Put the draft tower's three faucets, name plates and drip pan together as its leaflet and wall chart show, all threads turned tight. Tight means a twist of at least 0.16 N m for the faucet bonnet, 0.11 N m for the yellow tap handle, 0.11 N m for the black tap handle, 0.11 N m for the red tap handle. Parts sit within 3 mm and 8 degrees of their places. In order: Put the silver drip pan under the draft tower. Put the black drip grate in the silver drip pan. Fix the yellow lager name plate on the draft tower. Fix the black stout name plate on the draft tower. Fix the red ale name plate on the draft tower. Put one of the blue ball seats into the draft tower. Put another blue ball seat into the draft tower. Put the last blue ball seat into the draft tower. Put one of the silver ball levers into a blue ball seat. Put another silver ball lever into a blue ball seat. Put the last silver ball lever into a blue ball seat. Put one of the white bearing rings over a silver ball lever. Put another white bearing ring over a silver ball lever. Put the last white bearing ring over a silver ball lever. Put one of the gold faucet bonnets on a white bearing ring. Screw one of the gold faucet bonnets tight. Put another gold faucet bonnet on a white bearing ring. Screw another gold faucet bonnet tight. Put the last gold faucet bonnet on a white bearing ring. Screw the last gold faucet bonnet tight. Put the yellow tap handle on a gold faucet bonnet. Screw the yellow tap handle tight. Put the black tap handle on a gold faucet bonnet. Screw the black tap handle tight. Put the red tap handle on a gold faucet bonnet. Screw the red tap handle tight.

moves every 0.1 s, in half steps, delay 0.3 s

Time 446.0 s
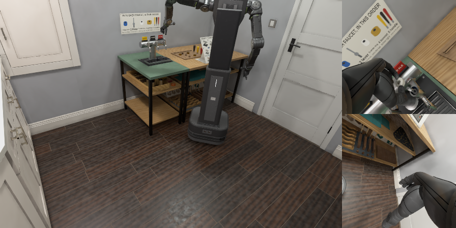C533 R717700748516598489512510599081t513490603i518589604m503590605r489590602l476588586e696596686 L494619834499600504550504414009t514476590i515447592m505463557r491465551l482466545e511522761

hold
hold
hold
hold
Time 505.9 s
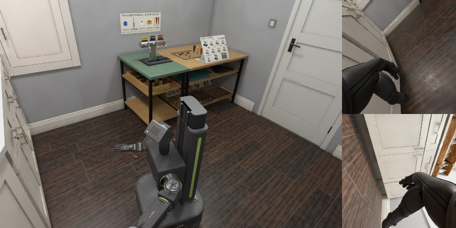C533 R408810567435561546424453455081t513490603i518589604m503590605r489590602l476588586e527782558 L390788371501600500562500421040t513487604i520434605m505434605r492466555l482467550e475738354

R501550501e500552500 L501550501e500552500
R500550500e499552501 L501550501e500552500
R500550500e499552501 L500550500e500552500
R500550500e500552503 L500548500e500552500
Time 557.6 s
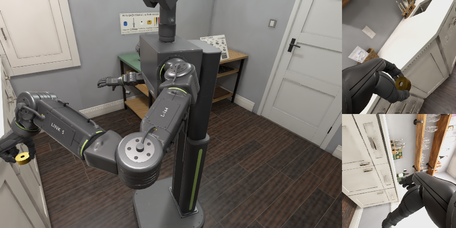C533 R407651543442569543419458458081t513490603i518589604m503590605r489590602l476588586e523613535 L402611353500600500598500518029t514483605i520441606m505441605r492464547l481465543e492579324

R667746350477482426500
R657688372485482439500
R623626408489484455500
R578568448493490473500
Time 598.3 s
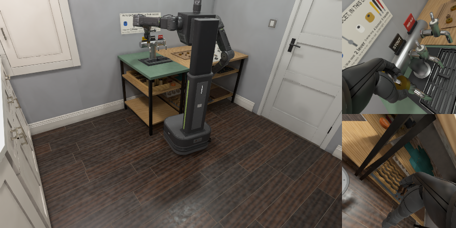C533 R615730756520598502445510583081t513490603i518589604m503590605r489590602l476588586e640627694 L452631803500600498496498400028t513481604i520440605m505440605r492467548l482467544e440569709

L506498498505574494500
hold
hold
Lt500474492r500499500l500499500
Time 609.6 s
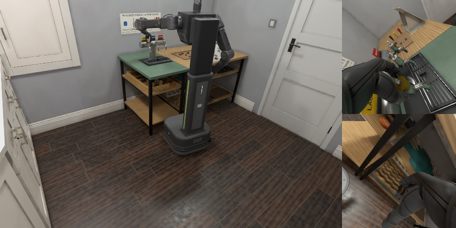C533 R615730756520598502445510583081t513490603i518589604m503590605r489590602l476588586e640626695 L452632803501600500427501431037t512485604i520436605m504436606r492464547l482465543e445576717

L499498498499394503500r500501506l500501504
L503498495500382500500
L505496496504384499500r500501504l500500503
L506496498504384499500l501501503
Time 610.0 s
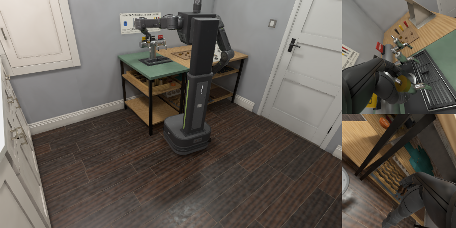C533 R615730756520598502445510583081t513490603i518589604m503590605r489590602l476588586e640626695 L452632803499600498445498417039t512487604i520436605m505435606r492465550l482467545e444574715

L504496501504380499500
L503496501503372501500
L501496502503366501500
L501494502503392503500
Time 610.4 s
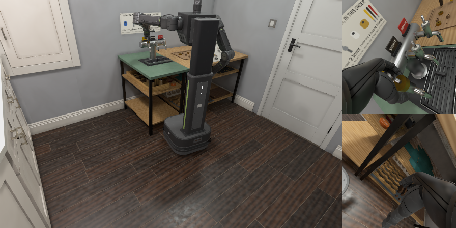C533 R616730756520598502445510583081t513490603i518589604m503590605r489590602l476588586e640626694 L452632802501600498519498402039t513486604i520435605m505435606r492467555l482467550e441564711

L500496500503434503500
hold
hold
hold
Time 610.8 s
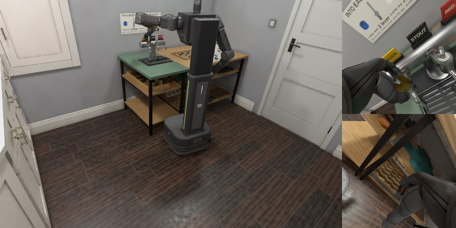C533 R615730756520598502445510583081t513490603i518589604m503590605r489590602l476588586e640626694 L452632803501600500571499429038t513486604i520436605m505435606r492467555l482468550e444565717

hold
L502498499t500496500i500504500m500505500
Lt500495500i500505500m500506500
Li500505500m500506500
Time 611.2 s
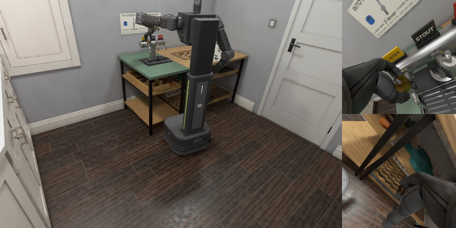C533 R615730756520598502445510583081t513490603i518589604m503590605r489590602l476588586e640626694 L452632803500600500576500435038t513486604i520436605m505435606r492467555l482468550e445566718

Lt500499500i500501500m500502499
Lt500489498i499505499m500506498l500499499
Lt501479495i499510498m500510496r500500498l500500498
Lt502473491i498513496m499513495
Lr500500497l501500498
L501498497500514500500t503474491i498514496m500514495l501500498
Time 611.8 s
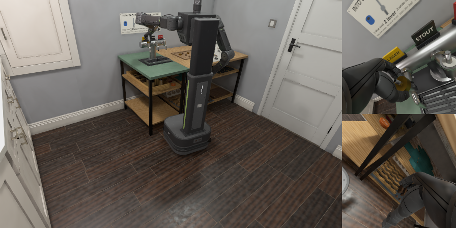C533 R615730756520598502445510583081t513490603i518589604m503590605r489590602l476588586e640626694 L452632803500600500576500435030t513482604i520439605m505440605r492467555l482467549e445566719

L501498497500556500500r500500498
L501498497500596500500r500500498l500500498e472492452
L501498497499620498500
L501498497501626497500r500500498l500500498
L501498497502622499500
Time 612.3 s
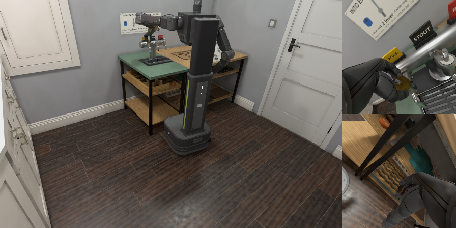C533 R616730756520598502445510583081t513490603i518589604m503590605r489590602l476588586e640626694 L452632803500600500569500427028t513481604i520440605m505440605r492467552l483467547e444566717

L501498497504618499500
L502498499504618499500t502475492m499515495r500499499l500499499
L501498497503626497500
L503498497505616496500
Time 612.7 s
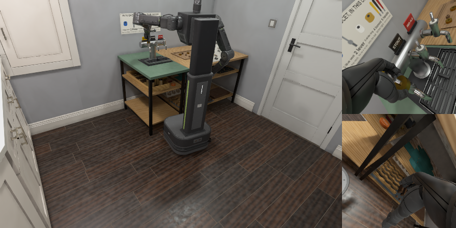C533 R615730756520598502445510583081t513490603i518589604m503590605r489590602l476588586e640626695 L452632803501600498505498400028t513481604i520440605m505440605r492467550l482467545e441565710

L505498496505578494500t500475491m500514495r500499499l500499499
hold
hold
hold
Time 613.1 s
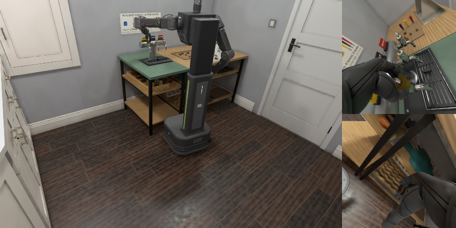C533 R616730756520598502445510583081t513490603i518589604m503590605r489590602l476588586e640626694 L452632803500600499435499424028t515481604i520440605m504441605r492466549l482466544e444575716

Lr499499499
Lt501479494i499511497m500511496
Lt500492499i500504500m500504499r500499500
Lt500501500i500499500m500499500r501501501
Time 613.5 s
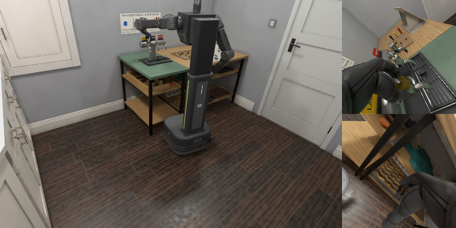C533 R615730756520598502445510583081t513490603i518589604m503590605r489590602l476588586e640626694 L452632803501600500428501431028t513481604i520440605m504441605r492465548l482465543e445575717

Li500499500m500499500
Lt500501500i500498500m500498500
Lt501502500i500498500m500498500
Lt501503500i500496500m500497500
Li500498500
L500498500500496500500t500502500r500500502l500500502
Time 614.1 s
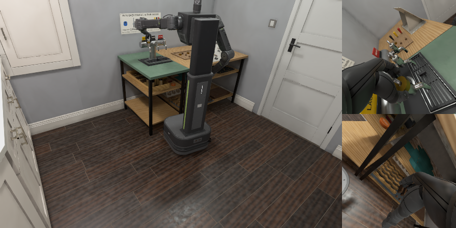C533 R615730756520598502445510583081t513490603i518589604m503590605r489590602l476588586e640626694 L452632803501600500428501431033t512484604i520438605m504438606r492466548l482465543e445575717

L500500500499458503500m501499500r499501505l500501503
L497500499499414503500l501502503
L501498497501388502500l500501504
L505496494502382499500t500499500r500500502
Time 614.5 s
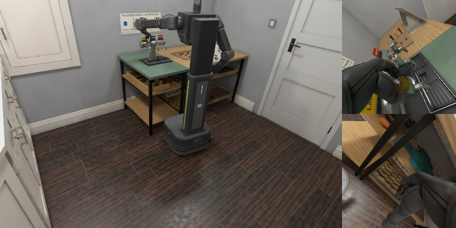C533 R615730756520598502445510583081t513490603i518589604m503590605r489590602l476588586e640626695 L452632803501600499432500427039t513487604i520436605m504435606r492466550l482466545e444575716

L507496496502382499500l500500503e490464482
L506496500502378499500r500500502e501484502
L503496503504370499500
L501494504504362501500e523502547
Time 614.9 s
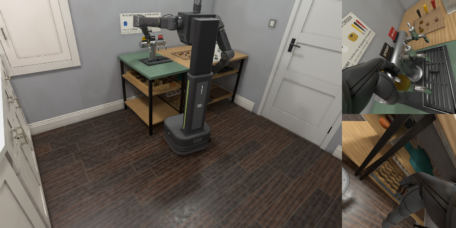C533 R615729756520598502445510583081t513490603i518589604m503590605r490590602l476588586e640626695 L452632802499600498483498401039t513486604i520435605m505435606r492467554l482467548e441569710

L501494502505374503500e532498561
L500496500503416503500
L500496500501458504500
hold
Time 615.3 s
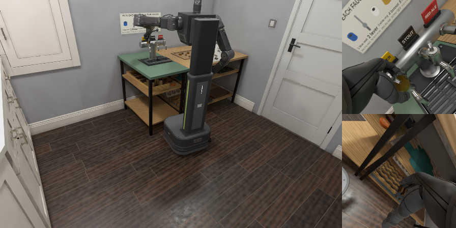C533 R615730756520598502445510583081t513490603i518589604m503590605r489590602l476588586e640626694 L452632803502600499555498417038t513486604i520435605m505435606r492467555l482467550e442568712

hold
hold
Lt500499500i500502500m500503499
L501500497t500495500i500505500m500506499
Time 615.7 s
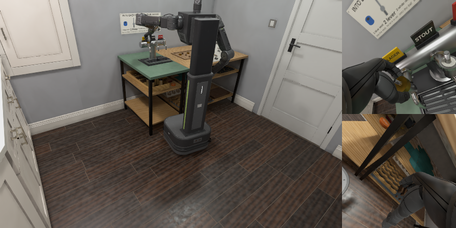C533 R616730756520598502445510583081t513490603i518589604m503590605r489590602l476588586e640626695 L452632803501600500575500434038t513486604i520435605m505435606r492467555l482467550e445567718

Li500505500
Lt499496500i500505500m500505500
Lt500497500i500502500m500501500
Lt501487497i499507498m500506498r500499499l500500499
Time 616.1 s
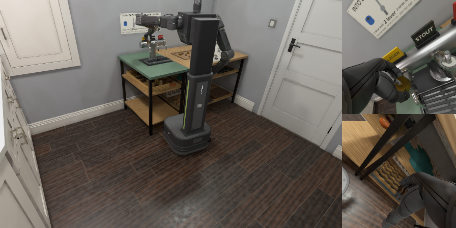C533 R616730756520598502445510583081t513490603i518589604m503590605r489590602l476588586e640626695 L452632803500600500575500434033t513484604i520438605m505439605r492467555l482467550e445567718

Lt502477493i498512497m500510496r500500497l500500498
Lt502474491i498513496m500512495l501500498
Lt502474491i498515496m500513495r500500498l501499498
Lr500500498l501499498
L501498497500502500500m499513496r500500498l500500498
L501498497500536500500t503474492r500500498l500500498
L501498497500582500500
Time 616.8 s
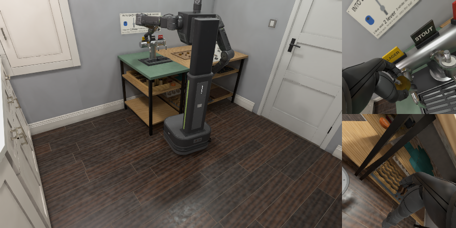C533 R616730756520598502445510583081t513490603i518589604m503590605r489590602l476588586e640626695 L452632803500600500575500434029t513481604i520440605m506440605r492466552l483466547e445567718

Re502500499 L501500497499616498500r500500498l500500498e473492448
L501500496499630498500
L501500497502628499500
L501498497504622499500t501476492r500499499l500499499
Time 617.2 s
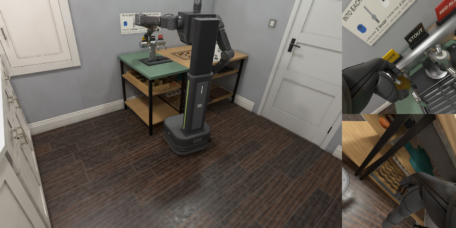C533 R616730756520598502445510583081t513490603i518589604m503590605r490590602l476588586e640626695 L452632803500600499555499417028t514481604i520440605m504440605r492466550l482466545e443567715

L500498500504618499500
L500500500504624499500
L502498499505624496500
L506498498505592494500t499475492r500499499l500499499
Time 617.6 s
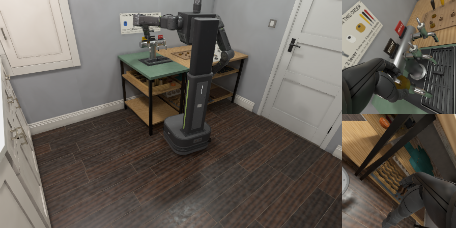C533 R615730756520598502445510583081t513490603i518589604m503590605r489590602l476588586e640626695 L452632803500600498485498401028t514480604i520439605m504440605r492466548l482466543e440567710

L505498496505550494500
hold
L503498497
hold
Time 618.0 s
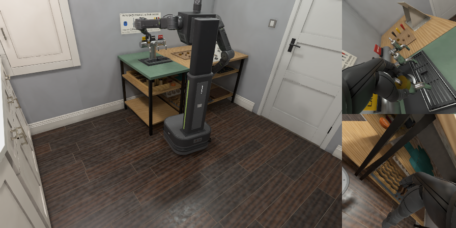C533 R615730756520598502445510583081t513490603i518589604m503590605r489590602l476588586e640626695 L452632803500600499430500428028t514481604i520440605m504440605r492465547l482465543e444575716

Lt501476492i499514497r499499500
Lt500488497i500507499m501506498r500499500
Lt501500500i500499500m500500501r500501500
Lt500501500m500499500r500501500
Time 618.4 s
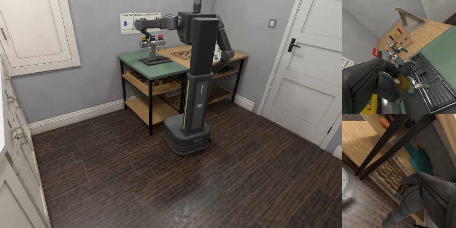C533 R615730756520598502445510583081t513490603i518589604m503590605r489590602l476588586e640626695 L452632803501600500427501431028t512481604i520440605m504440605r492465547l482465542e445576717

Lt500501500i499498500m499498500
Lt500501500i500498500m500498500
Lt500502500i500497500m500497500
Lt500504500i500497500m500497500
Li500499500m500499500r500500501l500500501
Lt500502500m501500500l500501503
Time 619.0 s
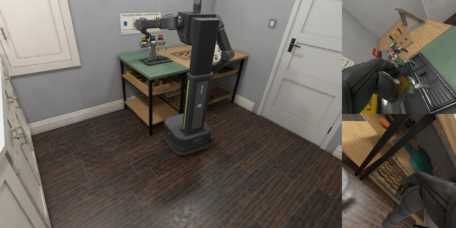C533 R615730756520598502445510583081t513490603i518589604m503590605r489590602l476588586e640626695 L452632803501600500427501431034t512484605i520438606m504438605r492465547l482465542e445576717

Lt501500500r500501505l501502505
L499498498499470503500m501500500r500501504l500501503
L499500498499426503500t500499500l501502503e472468456
L499498498499392503500t500499500r500500502l501501502
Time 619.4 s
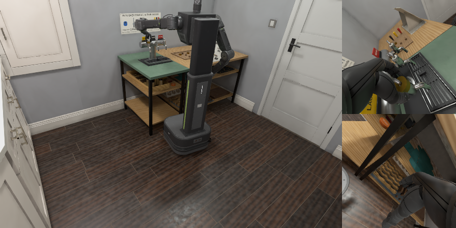C533 R615730756520598502445510583081t513490603i518589604m503590605r490590602l476588586e640626695 L452632803501600500427501431039t512487605i520435606m504436606r492465548l481465543e445576717

L503498497502382499500l501501502
L507496496503384497500r500500502
Re502500499 L508498498503382497500r500500502l500500501e497474497
L504496501502376499500l500500501
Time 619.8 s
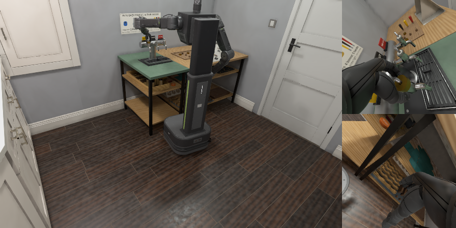C533 R615730756520598502445510583081t513490603i518589604m503590605r489590602l476588586e640626695 L451632803499600498454498411038t513487605i520436606m505436606r492466552l482467548e442572712

L501496502503368501500
L499494503503366503500r500500501e529500560
Re497500497 L500494500503398503500
L500496500
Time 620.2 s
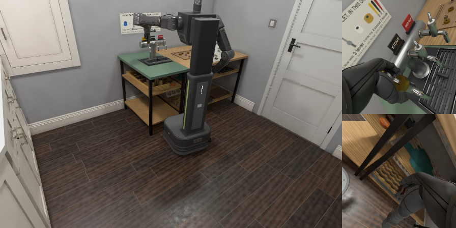C533 R615730756520598502445510583081t513490603i518589604m503590605r489590602l476588586e640626695 L452632802501600498530497405039t513486605i520435606m505435606r492466555l482468549e441566712

hold
hold
L499498498500498500500
hold
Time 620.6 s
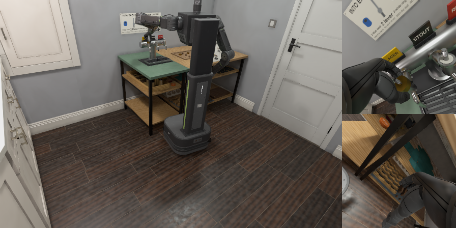C533 R616730756520598502445510583081t513490603i518589604m503590605r489590602l476588586e640626694 L452632803501600500574499433038t513486605i520436606m505435606r492466555l482468550e445565718

hold
Lt500495500i500506500m500506500
hold
Lt500495500i500506500m500506500
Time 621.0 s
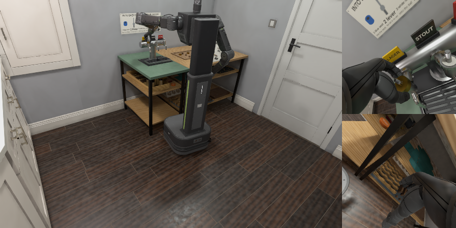C533 R615730756520598502445510583081t513490603i518589604m503590605r489590602l476588586e640626694 L452632803501600500575499434038t513486605i520436606m505435606r492466555l482468550e445565718

Lt500496499i500503499m500502499
Lt501486497i499507498m500507497r500500498l500499499
Lt502476493i499512497m500511496l500500498
Lt503473491i498514496m499513495r500500497
Lt503473491i498515496m499514495l501500498
L501498497500520500500r500500498l501499498
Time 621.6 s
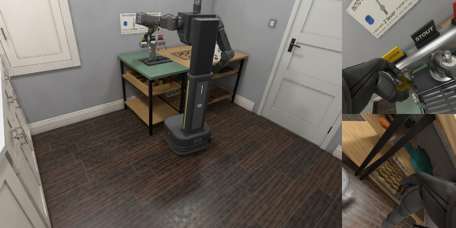C533 R615730756520598502445510583081t513490603i518589604m503590605r489590602l476588586e640626694 L452632803501600500575499434030t512482604i520440605m505440605r492466554l482467549e445565719

L502498499500564500500t502480495i499512497m500510497r500500498
L501500497500602500500t502482495i499511497r500500498l500500498
L503500497500622500500t501480495r500500498l500500498
L503500495502626499500t502477493i498513497m501511496r500500498
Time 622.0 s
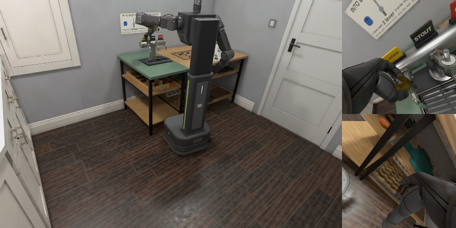C533 R615730756520598502445510583081t513490603i518589604m503590605r489590602l476588586e640626694 L452632803501600500571499430029t513481604i520440605m504441605r492466552l483467547e445566718

L501498497504622499500t502476492i498515496m500513495r500499498l500499498
L501498497504618499500t502475492i498516496m500515495
L499498498504620499500
L501498497503628497500r499499499l500499499
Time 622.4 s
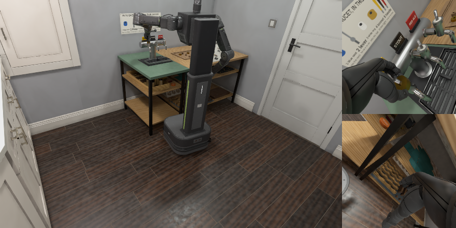C533 R615730756520598502445510583081t513490603i518589604m503590605r489590602l476588586e640626694 L452632803500600498510498401029t513481604i520439605m505440605r492466549l482467544e441566711

L504498499505610494500e534542556
L505498496505570494500
L505498496
hold
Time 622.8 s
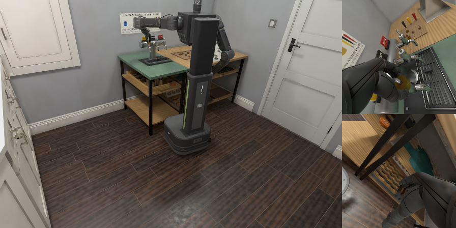C533 R616730756520598502445510583081t513490603i518589604m503590605r489590602l476588586e640626694 L452632803499600498444498417028t514481604i520439605m504440605r492465548l482465543e442572712

hold
hold
Lt500482495i499511498m501510497r500499500
Lt500495499i500503499m500503499r500499500
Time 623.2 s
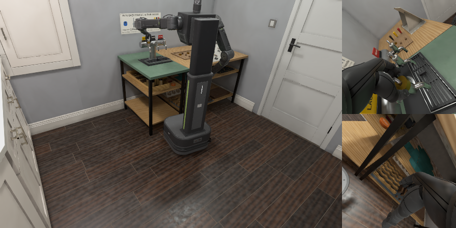C533 R615730756520598502445510583081t513490603i518589604m503590605r489590602l476588586e640626694 L452632803501600500427501431028t513481604i520440605m504440605r491465547l482465543e445575717

Lt500501500i500499500m500499500r500501500
Lt501501500i500498500r500501500
Lt501501500i500498500m500498500
Lt501502500i500498500m500498500
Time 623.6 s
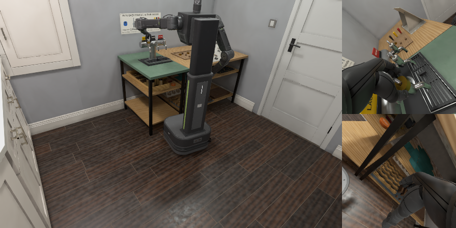C533 R615730756520598502445510583081t513490603i518589604m503590605r489590602l476588586e640626694 L452632803501600500427501431030t512482604i521440605m504440606r491464547l482465543e445575717

Lt501504500i500497500m500496500
hold
Lt500502500m500499500r500500502l500501501
Lr500501505l500502504
L502498499500490500500t500499500i499500500m501501500l500501503
L499500498499448503500l500500504
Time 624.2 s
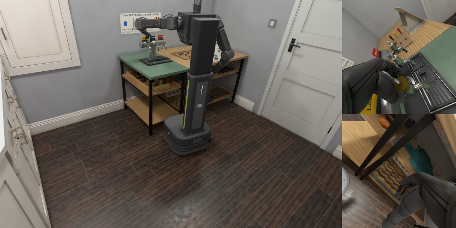C533 R615730756520598502445510583081t513490603i518589604m503590605r489590602l476588586e640626694 L452632803501600500427501431039t513487604i521435605m504435606r491465547l482465543e445575717

L497500499499406503500r500500502l501500503
L501498497500386500500l501501503e472444456
L505496496502386499500r500500502
L507496496502388499500r500500502
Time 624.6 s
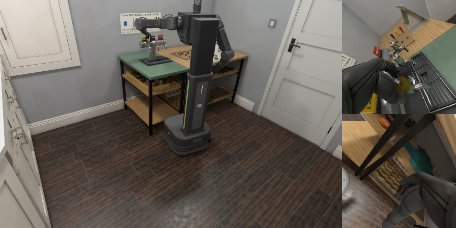C533 R615730756520598502445510583081t513490603i518589604m503590605r490590602l476588586e640626694 L452632803500600499434500425039t513487604i520435605m505435606r492466552l482466546e444574716

L506496498502388499500l500500501
L503496501504382499500m500500499
L501496502504372501500
L501496502503374501500
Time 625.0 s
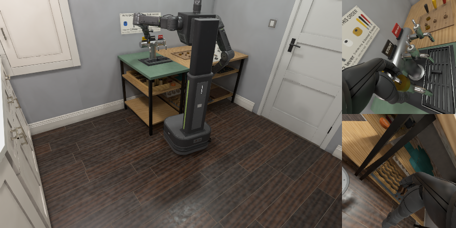C533 R615730756520598502445510583081t513490603i518589604m503590605r489590602l476588586e640626694 L452632802500600498494498400039t513486604i520435605m505435606r492466554l482467549e441565710

L503496501503410503500
L502496499501452504500
hold
L499498496498494501500
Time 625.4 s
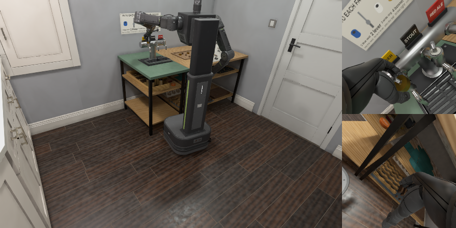C533 R615730756520598502445510583081t513490603i518589604m503590605r489590602l476588586e640626694 L452632803502600500566499425038t513486604i520435605m505435605r492466555l482467550e444564717

hold
hold
L502500499i500501500
Lt499495500i500505500m500504500
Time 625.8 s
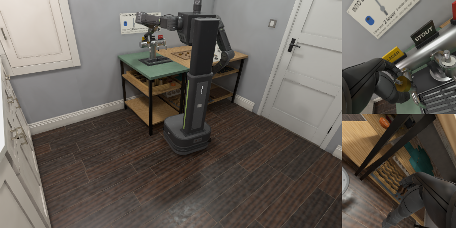C533 R616730756520598502445510583081t513490603i518589604m503590605r489590602l476588586e640626694 L452632803500600500575500434038t513486604i520435605m505435605r492466555l482467550e445564719

hold
Lt500495500i500505500m500504500
Lt500500499i500501500m500499500
Lt501490498i500506499m500504499r500500499l500500499
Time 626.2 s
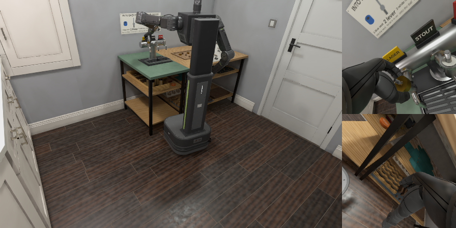C533 R616730756520598502445510583081t513490603i518589604m503590605r489590602l476588586e640626694 L452632803501600500576499435036t513485604i520437606m505436605r492466555l482467550e445564719

Lt502479494i499511497m500509497r500500497l500500498
Lt502473492i499514496m500513496l501500498
Ll501500498
Lt502474492i498514496r500500498l501500498
Lr500500498
L501498497500530500500r500500498l500500498
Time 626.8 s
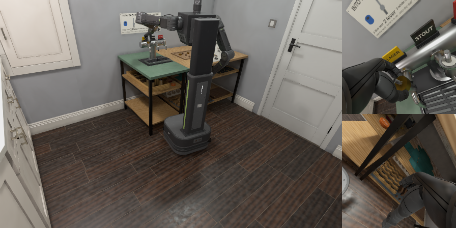C533 R616730756520598502445510583081t513490603i518589604m503590605r489590602l476588586e640626694 L452632803500600500576499435029t513482604i520440605m505440605r492466553l482467548e445565719

L501498497500574500500
Re498500501 L501498497502610499500r500500498l500500498e471492446
L503500495501624497500
L501498496502624499500
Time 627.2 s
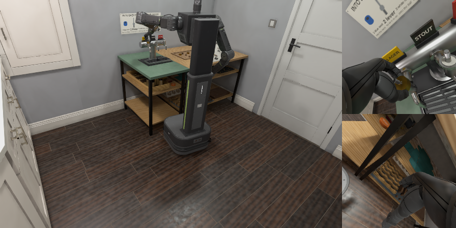C533 R616730756520598502445510583081t513490603i518589604m503590605r489590602l476588586e640626694 L452632803500600499573499432029t513481604i520440605m506440605r492466551l483467546e445565718

L501498497504618499500
L502498499504614499500t500476492i499516496r500499499l500499499
L502498499504618499500e511568515
L504498499503628497500
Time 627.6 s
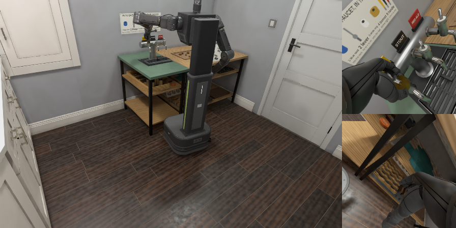C533 R615730756520598502445510583081t513490603i518589604m503590605r489590602l476588586e640626694 L452632803501600498516498401029t514480604i519438605m505439605r492467549l482467544e441563711

L508498498505606494500t494477492i499517496r500499499l500499499
L509498495505568494500
Lt489476492
hold
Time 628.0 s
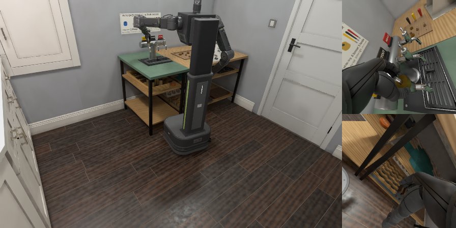C533 R615730756520598502445510583081t513490603i518589604m503590605r489590602l476588586e640626694 L451632803499600498451498413028t519480604i520438605m504441605r492466548l482466543e442572713

Lt489476491i498513496r499499499
L501498497
Lt495484496i499509498m501507498r500499500
Lt498496500i500502500m500502500r501500500
